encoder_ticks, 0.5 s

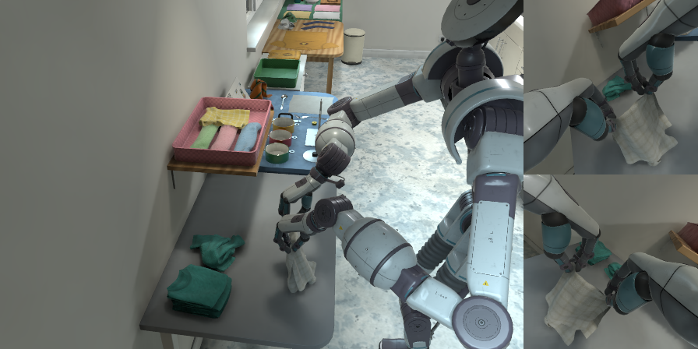R joints 65 27 -81 122 18 -82 74, 534 114 918, 4 11 -99, 96 27 7, 0, tips 21 54 151, 30 70 155, 6 65 153. L joints 19 57 -24 130 36 -62 37, 529 235 915, 4 -11 -99, -97 25 -6, 0, tips 22 -52 151, 28 -70 154, 6 -66 153. Torso joints 536. Base. Camera 456 1285 1892, 13 -82 -56, -99 -15 -1
2793,2359,1131,3431,2258,1118,2896,0,21,54,151,30,70,155,6,65,153,2269,2696,1772,3528,2455,1344,2464,0,22,-52,151,28,-70,154,6,-66,153,536,0,0,2048

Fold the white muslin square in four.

2784,2362,1121,3388,2232,1171,2892,0,25,78,140,29,49,146,7,59,149,2277,2669,1755,3481,2437,1378,2440,0,25,-77,140,29,-51,146,6,-59,149,537,0,0,2048
